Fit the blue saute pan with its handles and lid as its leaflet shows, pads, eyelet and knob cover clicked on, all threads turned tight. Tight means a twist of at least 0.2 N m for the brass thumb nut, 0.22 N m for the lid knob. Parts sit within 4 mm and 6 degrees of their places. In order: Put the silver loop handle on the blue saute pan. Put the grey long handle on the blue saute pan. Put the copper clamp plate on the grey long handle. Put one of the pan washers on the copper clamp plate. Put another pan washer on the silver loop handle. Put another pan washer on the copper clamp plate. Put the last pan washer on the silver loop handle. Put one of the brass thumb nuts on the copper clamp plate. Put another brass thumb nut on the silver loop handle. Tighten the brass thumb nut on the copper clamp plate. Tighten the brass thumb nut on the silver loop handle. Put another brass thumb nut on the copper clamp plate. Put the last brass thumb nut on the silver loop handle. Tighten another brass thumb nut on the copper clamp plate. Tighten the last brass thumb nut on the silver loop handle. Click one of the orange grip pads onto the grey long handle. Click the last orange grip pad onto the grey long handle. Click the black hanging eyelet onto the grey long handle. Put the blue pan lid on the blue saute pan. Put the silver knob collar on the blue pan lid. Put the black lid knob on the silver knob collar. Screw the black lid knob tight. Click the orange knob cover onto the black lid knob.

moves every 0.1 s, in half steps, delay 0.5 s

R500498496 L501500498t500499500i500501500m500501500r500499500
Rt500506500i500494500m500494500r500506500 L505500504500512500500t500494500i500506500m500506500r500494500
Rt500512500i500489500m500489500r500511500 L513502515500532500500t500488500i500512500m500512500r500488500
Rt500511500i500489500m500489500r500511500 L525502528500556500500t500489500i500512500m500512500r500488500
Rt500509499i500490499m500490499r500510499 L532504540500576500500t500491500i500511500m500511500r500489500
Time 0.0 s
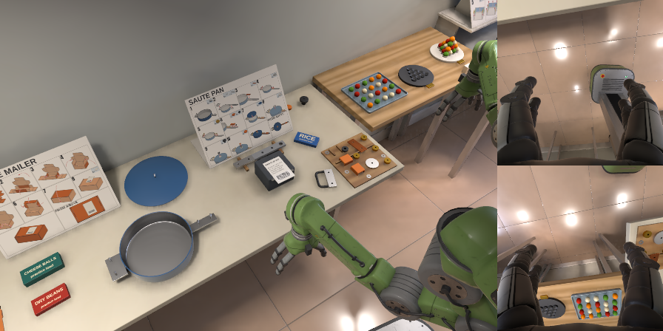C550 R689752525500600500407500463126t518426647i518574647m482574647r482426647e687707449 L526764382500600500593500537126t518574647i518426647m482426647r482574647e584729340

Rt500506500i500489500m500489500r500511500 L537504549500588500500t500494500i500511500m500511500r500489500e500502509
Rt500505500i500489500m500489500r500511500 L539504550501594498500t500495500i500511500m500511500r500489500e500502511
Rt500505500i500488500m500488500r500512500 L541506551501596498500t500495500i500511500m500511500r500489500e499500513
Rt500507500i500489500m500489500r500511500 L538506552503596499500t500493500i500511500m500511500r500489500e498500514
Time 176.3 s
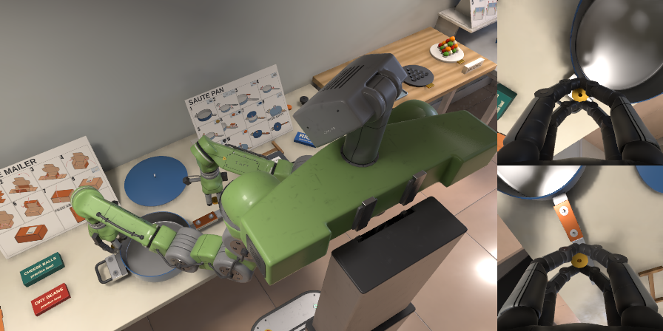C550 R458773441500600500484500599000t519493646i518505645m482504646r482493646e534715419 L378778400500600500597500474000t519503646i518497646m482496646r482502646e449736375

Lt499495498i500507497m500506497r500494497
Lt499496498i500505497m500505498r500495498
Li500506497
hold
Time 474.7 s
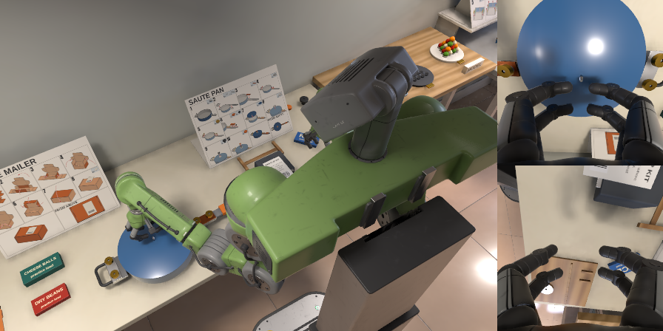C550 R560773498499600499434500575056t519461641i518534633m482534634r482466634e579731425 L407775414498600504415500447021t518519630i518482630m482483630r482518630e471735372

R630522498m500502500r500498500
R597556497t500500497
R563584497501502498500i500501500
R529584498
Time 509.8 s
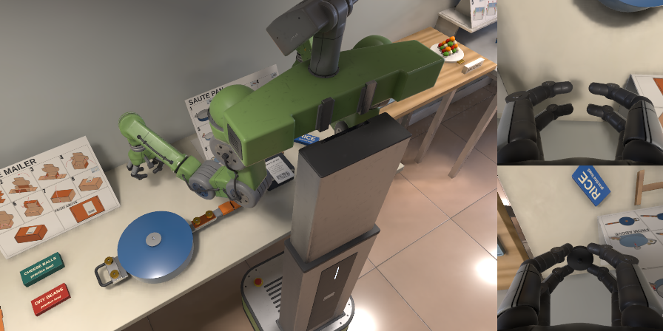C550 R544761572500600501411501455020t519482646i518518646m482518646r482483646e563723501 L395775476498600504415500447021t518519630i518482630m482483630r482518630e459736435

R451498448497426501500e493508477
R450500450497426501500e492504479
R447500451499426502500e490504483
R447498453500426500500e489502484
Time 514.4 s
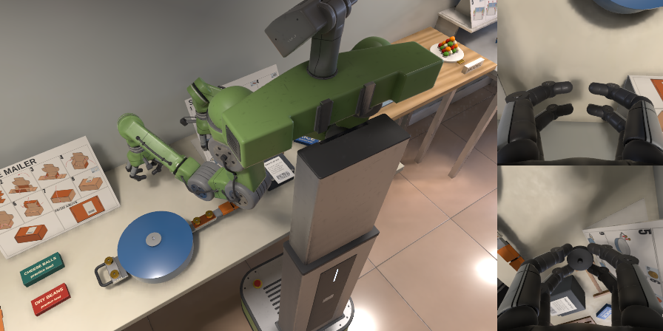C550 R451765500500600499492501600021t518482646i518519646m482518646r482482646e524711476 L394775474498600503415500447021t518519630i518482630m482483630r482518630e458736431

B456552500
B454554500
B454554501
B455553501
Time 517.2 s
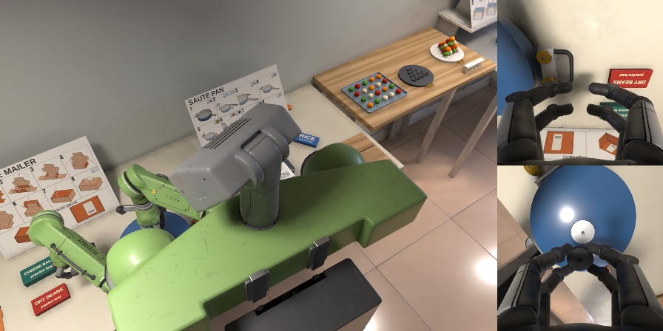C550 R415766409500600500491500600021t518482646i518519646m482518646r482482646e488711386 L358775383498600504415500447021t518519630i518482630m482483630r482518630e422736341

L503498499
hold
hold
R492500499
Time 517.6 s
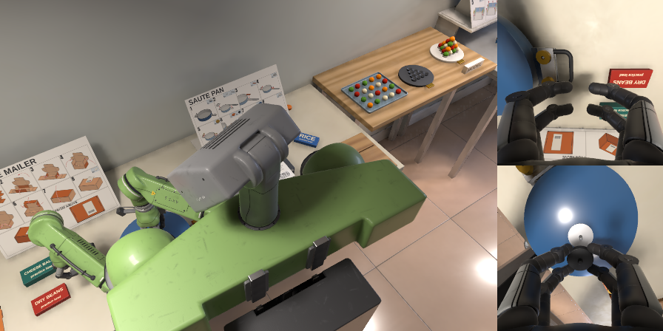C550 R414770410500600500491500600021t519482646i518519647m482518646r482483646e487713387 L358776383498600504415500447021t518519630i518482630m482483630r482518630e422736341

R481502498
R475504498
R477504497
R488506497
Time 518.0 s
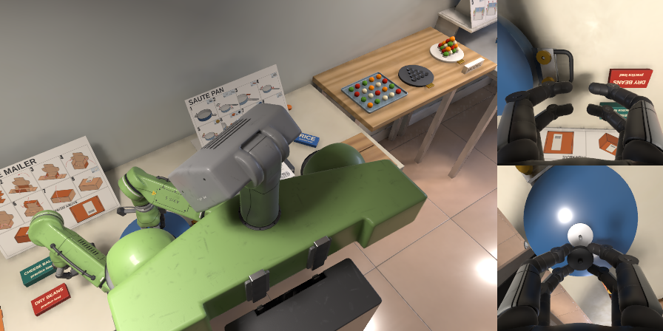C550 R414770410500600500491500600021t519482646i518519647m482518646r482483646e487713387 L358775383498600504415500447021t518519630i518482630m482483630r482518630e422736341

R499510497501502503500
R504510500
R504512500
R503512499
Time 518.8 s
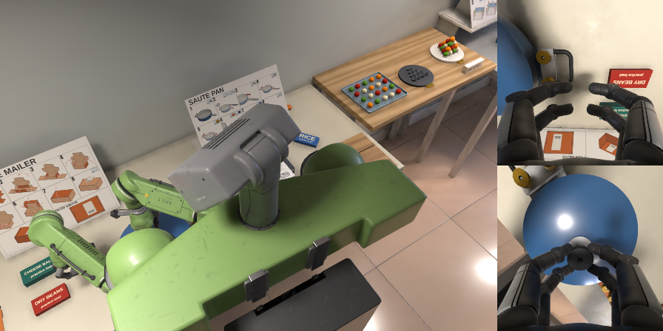C550 R408773410500600500492500600021t519482646i518519647m482518646r482483646e483713387 L358775383498600504415500447021t518519630i518482630m482483630r482518630e422736341

Rt500509497i500486495m500487495r500513495
R503502499500506500500t500511496i500483494m500485494r500516494
R503502499500546500500
R503500499498592499500
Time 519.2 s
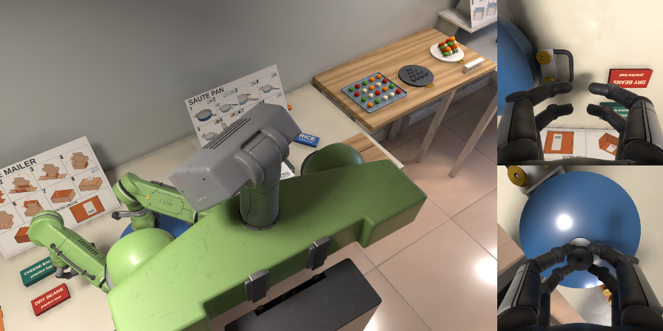C550 R408775410499600500492500600021t519482646i518519647m482518646r482483646e483714387 L358775383498600504415500447021t518519630i518482630m482483630r482518630e422736341

R503500499498614499500
R503500499500618500500
R503500499500620500500
R503500499500620500500
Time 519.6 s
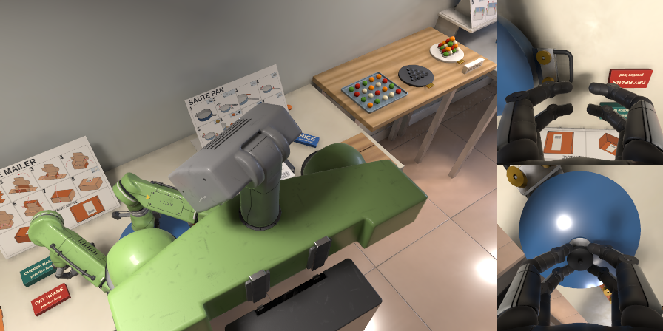C550 R408775410499600500497500600020t519482646i518518647m482518646r482483646e483714387 L358775383498600504415500447021t518519630i518482630m482483630r482518630e422736341

R503500499500620500500
R503500499500618500500
R503500499500618500500
R503500499500618500500
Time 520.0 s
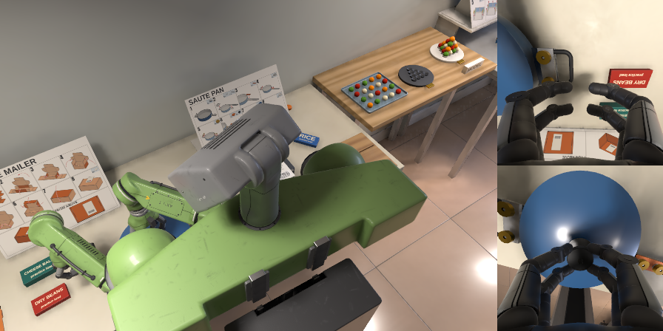C550 R408775410500600500570500571020t519482646i518518647m482518646r482483646e482717388 L358775383498600504415500447021t518519630i518482630m482483630r482518630e422736341

R503500499500618500500
R503500499500618500500
R503500499500618500500
R503500499500618500500
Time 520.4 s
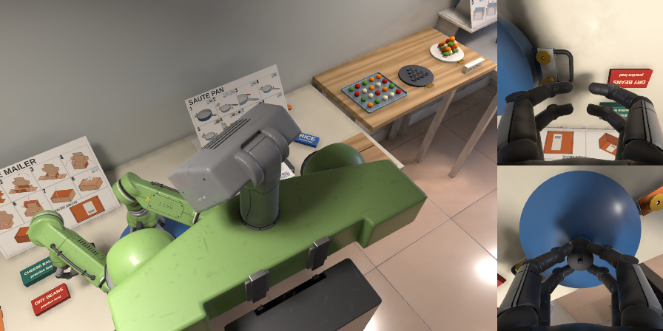C550 R408775410500600500600500492020t519482646i518518647m482518646r482483646e482721388 L358775383498600504415500447021t518519630i518482630m482483630r482518630e422736341

R503500499499618502500
R504500500499620502500
R503500499500618500500
R503500499500618500500
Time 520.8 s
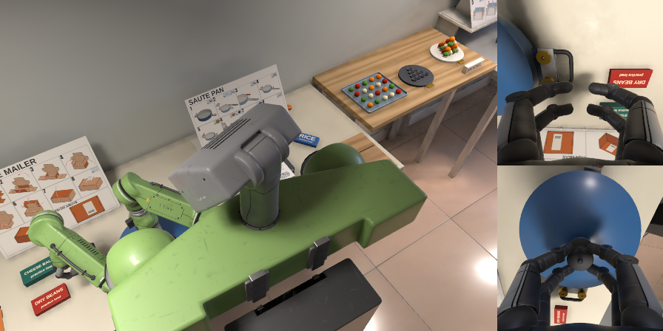C550 R408775410500600500559500419020t519482646i518518647m482518646r482483646e481725388 L358775383498600504415500447021t518519630i518482630m482483630r482518630e422736341

R503500497500620500500
R503500497499620502500
R503500499499618502500
R503498499500618500500
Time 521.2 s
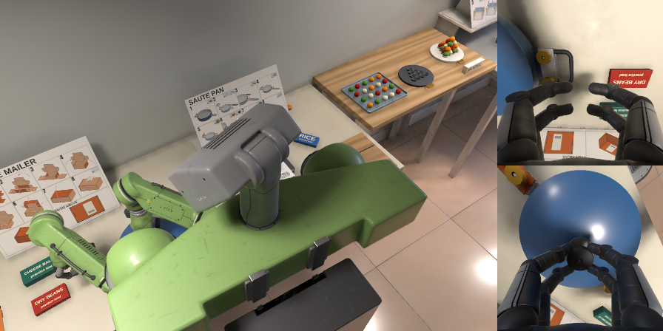C550 R408775410499600500477500403020t519482646i518518647m482518646r482483646e481728388 L358775383498600504415500447021t518519630i518482630m482483630r482518630e422736341

R503498499500618500500
R503500499499618502500
R503498499499618502500
R503498499500610500500
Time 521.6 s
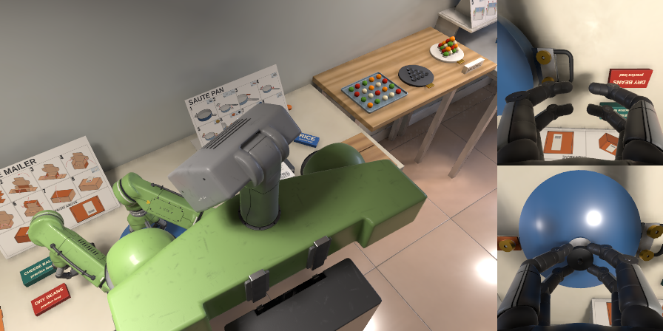C550 R408775410499600500411500454020t519482646i518518647m482518646r482483646e481730388 L358775383498600504415500447021t518519630i518482630m482483630r482518630e422736341

R503498499500572500500
hold
Rt499509497i500486495m500488496r500513496
Rt499507497i500489496m500491497r500510496
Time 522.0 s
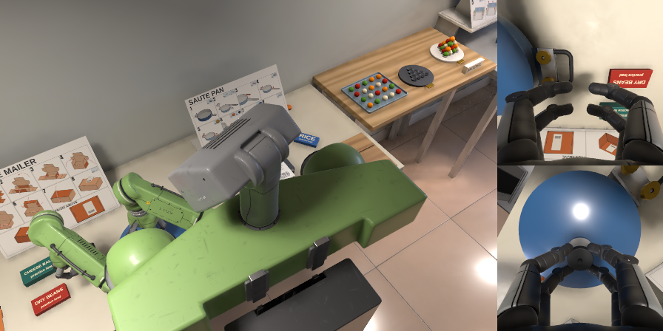C550 R408775410499600500407499537020t519482646i518518647m482518646r482483646e480732388 L358775383498600504415500447021t518519630i518482630m482483630r482518630e422736341

Rt499505498i500491497m500493498r500508497
R503500499500498500500t500502499i500497499m500497499r500503499
R503500499500490500500t501500500i500501500m500501500r500501500
R503500499500452500500t500499500i500501500r500499500
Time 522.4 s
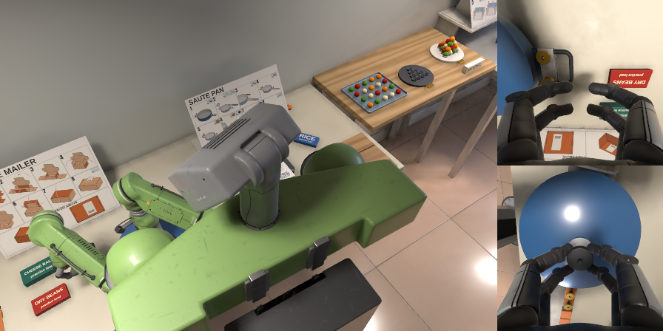C550 R408775410500600500431500572020t519482646i518518647m482518646r482483646e480733388 L358775383498600504415500447021t518519630i518482630m482483630r482518630e422736341

R503500499500412500500t500498500i500501500m500502500r500499500
R503500499500392500500t500498500i500502500m500502500r500498500
R503500499500386500500t500494500i500506500m500506500r500494500
R503498499500384500500t499492500i500507500m500509500r500492500
R503498499500384500500t499495501i500505500r500494500
R503496499500384500500t500498500m500503500r500497500
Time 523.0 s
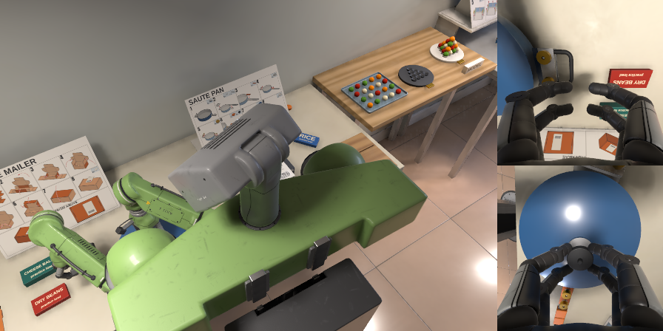C550 R408775410500600500421500561023t519481646i518520647m482519646r482481646e480733388 L358775383498600504415500447021t518519630i518482630m482483630r482518630e422736341

R504498500500384500500m500500501
R503498499502384501500
R503498499502384501500
R503498499500384500500
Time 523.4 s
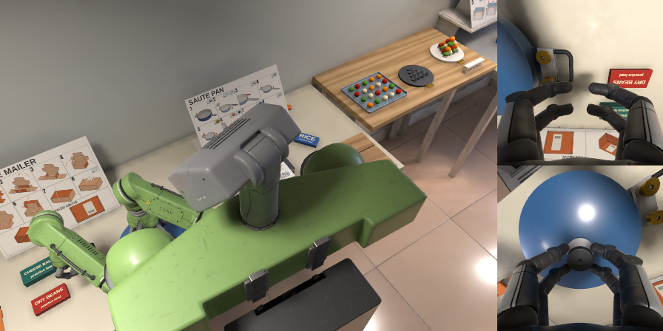C550 R408776410500600500401500485034t519475646i518525647m482524646r482476646e480731388 L358776383498600504415500447021t518519630i518482630m482483630r482518630e422736341

R503498499500384500500
R503498499500384500500
R503498499500384500500
R503498499500384500500
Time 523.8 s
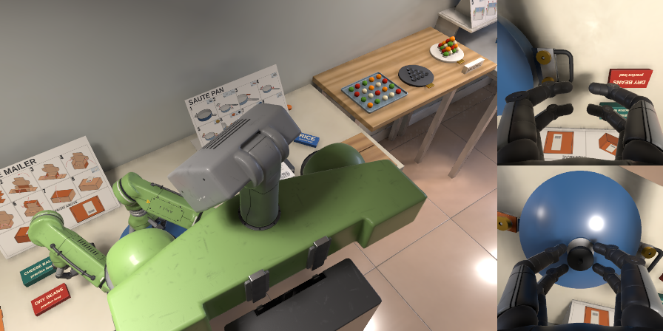C550 R408775410500600500445500416038t519473646i518527647m482528647r482473647e481730388 L358775383498600504415500447021t518519630i518482630m482483630r482518630e422736341

R504500500500384500500
R504498500500384500500
R503498499500386500500
R503498499501386503500
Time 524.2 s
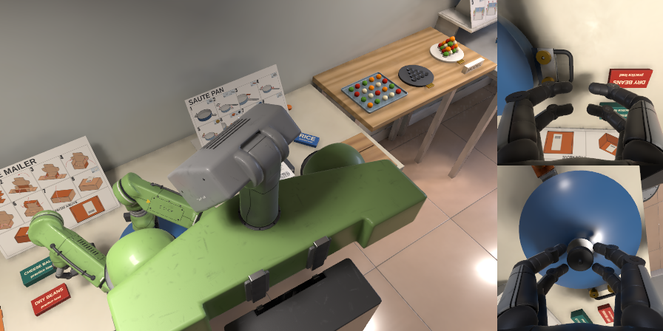C550 R408775410500600500527500404038t519473646i518527647m482527647r482473647e481727388 L358775383498600504415500447021t518519630i518482630m482483630r482518630e422736341

R503498499501384503500
R503498499500384500500
R503498499500384500500
R503498499500384500500
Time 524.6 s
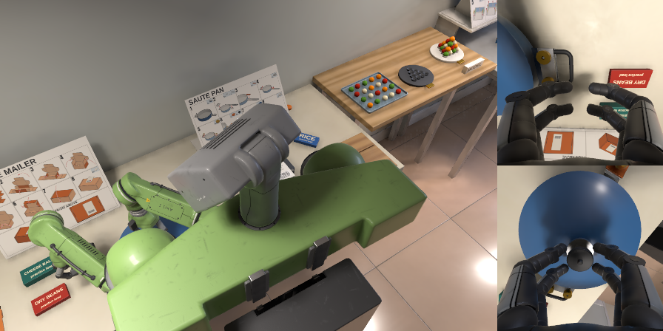C550 R408775410500600500590500456038t519473646i518527647m482527647r482473647e481724388 L358775383498600504415500447021t518519630i518482630m482483630r482518630e422736341

R504498500500384500500t499502500i500496499m500497499r500503500
R503498499500384500500t499504500i500494499m500494499r500505500
R503500497500394500500i500495500m500495500
R503498499500434500500t500504500i500496500m500496500r500505500
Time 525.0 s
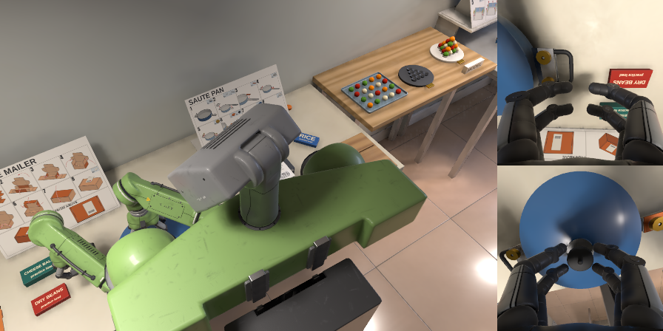C550 R408775410500600500593500537038t519473646i518527647m482527647r482473647e482722388 L358775383498600504415500447021t518519630i518482630m482483630r482518630e422736341

R504498500t500504500i500496500m500496500r500505500
R503498499499500502500t500504500i500495500m500495500r500505500e502480501 Le497502501
R503498499499514502500t500504500i500495500r500505500
R503498499500550500500t500501500i500497499m500497499r500503499
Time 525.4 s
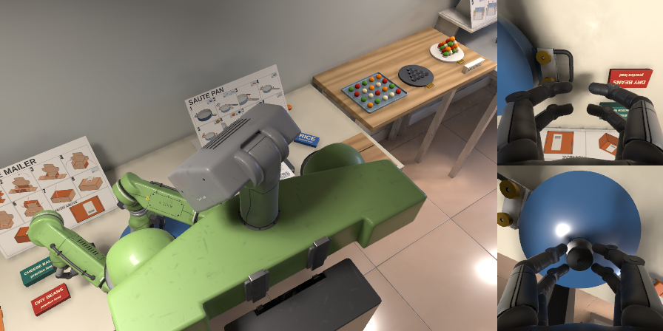C550 R408775410500600500533500594034t518475646i518525646m482525646r482475647e482718388 L358775383498600504415500447021t518519630i518482630m482483630r482518630e422736341

R503500499500590500500t500505498i500492497m500491497r500509497
R503500499500612500500t500509496i500486494m500485494r500515494
R503498499500620500500t500510496i500484494m500484494r500516494
R503498499500622500500
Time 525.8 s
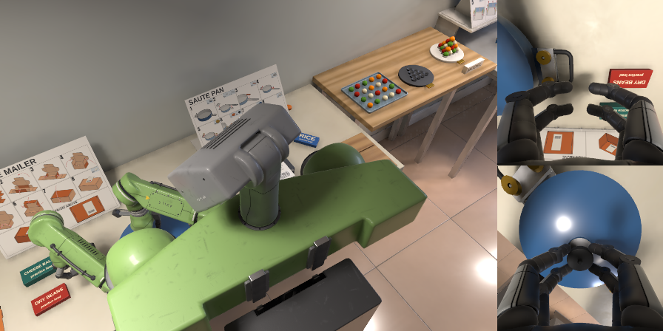C550 R408775410500600500505500600025t518479646i518520647m482520647r482480647e482716387 L358776383498600504415500447021t518519630i518482630m482483630r482518630e422736341

R503498499502622501500
R503498499502622501500
R503498499500622500500
R503498499500622500500
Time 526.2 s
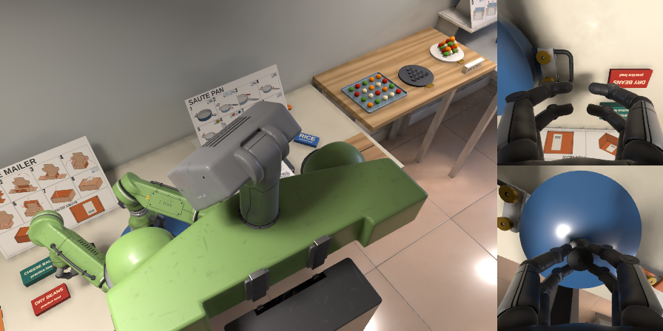C550 R408775410500600500557500582021t518481646i518519646m482519646r482482646e482717388 L358775383498600504415500447021t518519630i518482630m482483630r482518630e422737341

R503498499500622500500
R503498499500624500500
R503498499500624500500
R503498499500622500500
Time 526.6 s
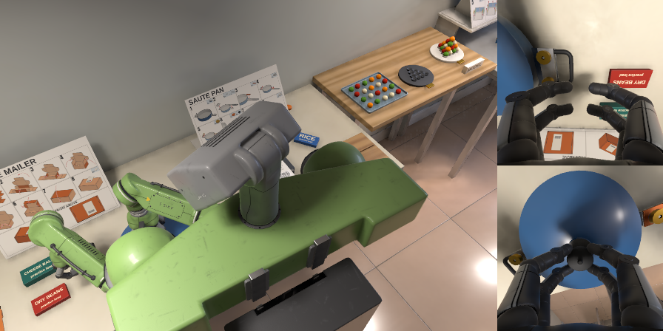C550 R408775410500600500600500508020t518482646i518518646m482518646r482482646e482721387 L358775383498600504415500447021t518519630i518482630m482483630r482518630e422737341

R503498499500622500500
R503498499499622502500
R503498499499622502500
R503498499500622500500
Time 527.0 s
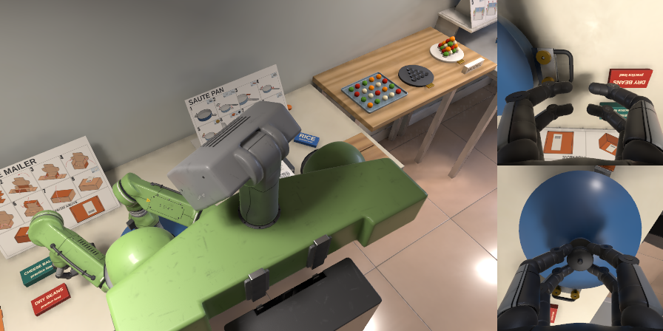C550 R408776410500600500569500427020t518482646i518518646m482518646r482482646e482724388 L358775383498600504415500447021t518519630i518482630m482483630r482518630e422737341

R503498499500622500500
R503498499500624500500
R503498499499624502500
R503498499499622502500
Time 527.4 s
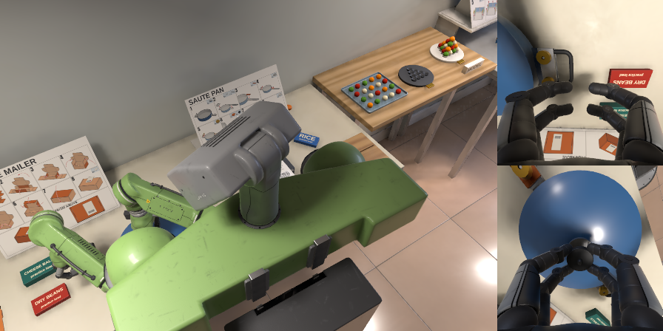C550 R408776410500600500487500401020t518482646i518518646m482518646r482482646e481727388 L358775383498600504415500447021t518519630i518482630m482483630r482518630e422737341

R504498500500622500500
R503498499498622499500
R503498499499622502500
R504498500499622502500
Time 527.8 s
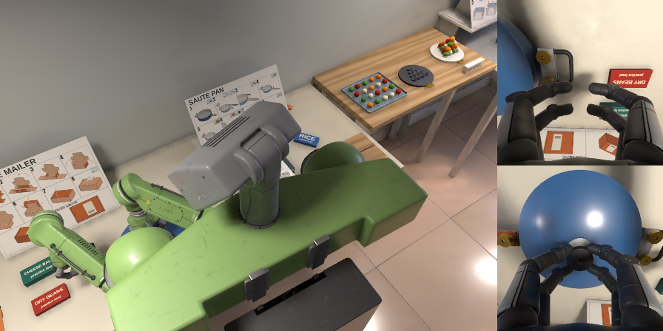C550 R408776410500600501415500448020t518482646i518518646m482518646r482482646e481730388 L358775383498600504415500447021t518519630i518482630m482483630r482518630e422737341

R503498499500614500500
R503498499500574500500
R503498499500530500500
hold
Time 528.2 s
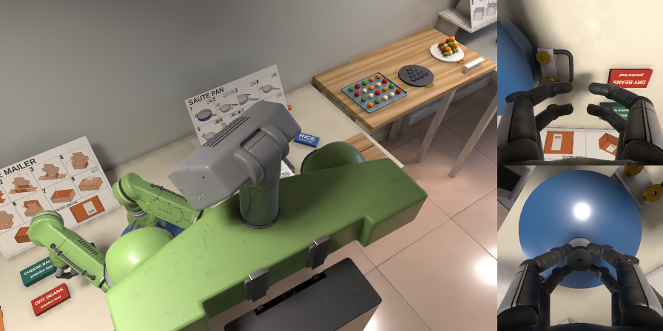C550 R408776410500600500406500534020t518482646i518518646m482518646r482482646e480731388 L358775383498600504415500447021t518519630i518482630m482483630r482518630e422737341

hold
R504498500502496501500t500507498i500489496m500489496r500512496
R505498498502488501500t500502499i500496499m500496499r500504499
R504498500500450500500t500499500i500501500m500501500r500499500
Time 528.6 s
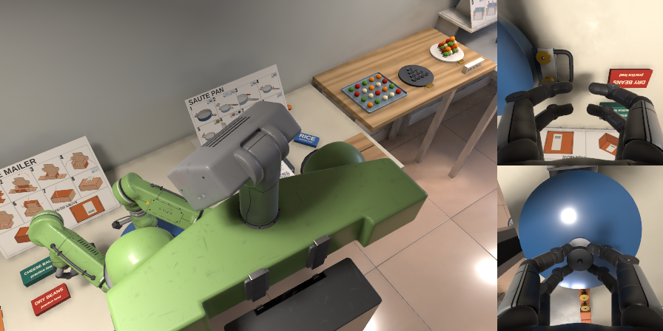C550 R408776410500600500454500589020t518482646i518518646m482518646r482482646e480732388 L358775383498600504415500447021t518519630i518482630m482483630r482518630e422737341

R504498500500408500500t500498500i500501500m500501500r500499500
R504498500500384500500t500498500i500501500m500502500r500498500
R503498497500378500500t500498500i500502500m500502500r500498500
R503498499500376500500t500494500i500505500m500507500r500494500
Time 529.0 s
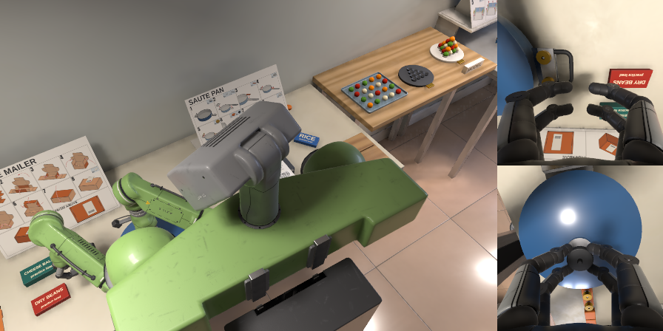C550 R408776410500600500456500590020t518482646i518518646m482518646r482482646e480733388 L358775383498600504415500447021t518519630i518482630m482483630r482518630e422737341

R503500499500376500500i500506500m500507500r500494500
R503500499500378500500t500496501i500505500m500506500
R503498499500376500500i500502500m500503500
R503498497500376500500m500501500
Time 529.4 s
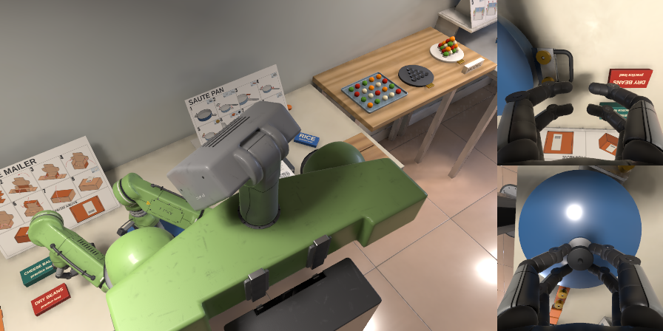C550 R408776410500600500415500553025t519480646i518521646m482520646r482480646e480732388 L358775383498600504415500447021t518519630i518482630m482483630r482518630e422737341

R503498499500378500500
R503498499500378500500
R504498500500378500500
R504498500502378501500
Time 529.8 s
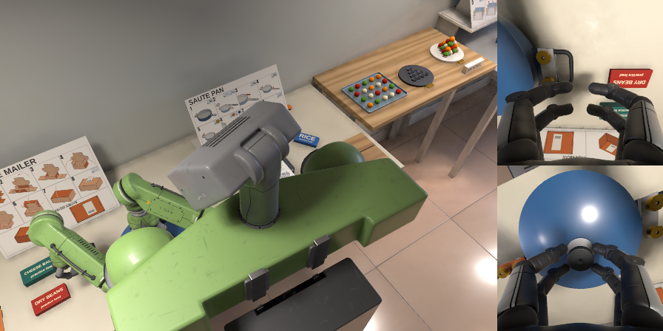C550 R408776410500600500406500467036t519474646i518526646m482527646r482474647e481731388 L358775383498600504415500447021t518519630i518482630m482483630r482518630e422737341

R503498499502376501500
R503498499500376500500
R503498499500378500500
R503500499500378500500
